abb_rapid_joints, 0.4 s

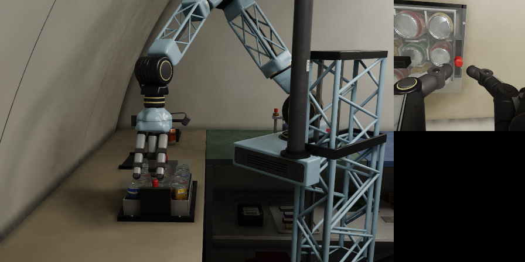R joints -31 32 58 117 -32 47 -30, 167 561 1008, -6 6 -100, -73 68 8, 23, tips 0 -23 175, 30 121 160, 0 23 178, -30 121 160. Torso joints 494. Base. Camera -754 1198 1362, 74 -64 -22, -65 -76 0
MoveAbsJ [-31.1,31.7,58.3,116.7,-32.5,47.0,-30.1], vmax, fine, tool0;
g_MoveTo 22.8;
Set_thumb [0.0,-23.4,175.4];
Set_index [30.3,120.7,160.3];
Set_middle [0.0,22.7,178.0];
Set_ring [-30.3,121.3,160.1];
Set_torso [494.3];
Set_base [0.0,0.0,0.0];

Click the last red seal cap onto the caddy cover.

MoveAbsJ [-26.3,28.1,64.5,113.5,-27.6,53.7,-33.6], vmax, fine, tool0;
g_MoveTo 40.6;
Set_thumb [0.0,-33.3,175.6];
Set_index [30.3,124.4,157.2];
Set_middle [0.0,30.6,177.8];
Set_ring [-30.3,124.8,157.5];
Set_torso [495.2];
